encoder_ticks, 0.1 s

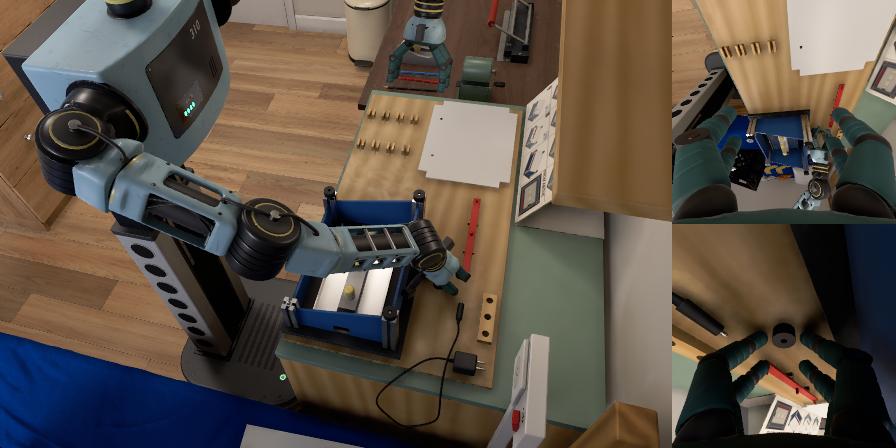R joints 65 7 -107 44 -84 37 65, 570 -14 832, 20 33 -92, -86 50 0, 32, tips 19 -24 131, 19 24 131, -19 25 131, -19 -25 131. L joints 73 76 -79 99 -75 80 12, 445 328 1060, -5 -35 -93, 99 -13 0, 100, tips 19 58 131, 19 -58 131, -19 -58 131, -19 58 131. Torso joints 833. Base. Camera 588 -615 1793, -23 56 -79, 96 27 -9
2783,2125,833,2547,1091,2471,2790,32,19,-24,131,19,24,131,-19,25,131,-19,-25,131,2874,2909,1148,3169,1196,2953,2187,100,19,58,131,19,-58,131,-19,-58,131,-19,58,131,833,0,0,2048

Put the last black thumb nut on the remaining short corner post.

2783,2125,833,2547,1092,2471,2790,30,19,-22,131,19,22,131,-19,22,131,-19,-22,131,2874,2909,1148,3169,1197,2954,2187,100,19,58,131,19,-58,131,-19,-58,131,-19,58,131,833,0,0,2048
